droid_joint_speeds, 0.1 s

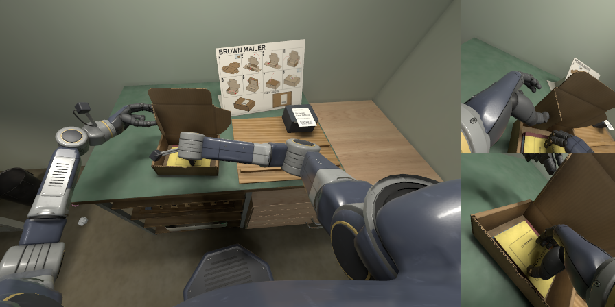R joints 11 56 -80 88 19 -81 68, 514 41 865, 5 2 -100, 99 9 5, 57, tips 15 11 124, 21 83 125, 4 83 125, -12 84 121, -28 86 109. L joints 47 49 -59 71 100 -48 16, 630 140 990, 5 -94 -34, -100 -5 0, 57, tips 15 -11 124, 24 -83 126, 6 -83 125, -10 -40 66, -22 -39 60. Torso joints 568. Base. Head -14 54. Camera 100 -17 1419, 56 -14 -81, -25 -97 0

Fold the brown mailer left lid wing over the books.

[0.00, 0.00, 0.00, 0.01, 0.00, -0.01, 0.00, 0.41, 0.000, 0.000, 0.000, 0.000, 0.000, 0.000, 0.000, 0.000, 0.000, 0.000, 0.000, 0.000, 0.000, 0.000, 0.000, -0.27, 0.15, 0.15, -0.40, 0.30, -0.36, -0.38, 0.40, 0.000, 0.000, 0.000, 0.000, 0.000, 0.000, 0.000, 0.000, 0.000, 0.000, 0.000, 0.000, 0.000, 0.000, 0.000, 0.000, 0.000, 0.000, 0.00, 0.00, 0.00]
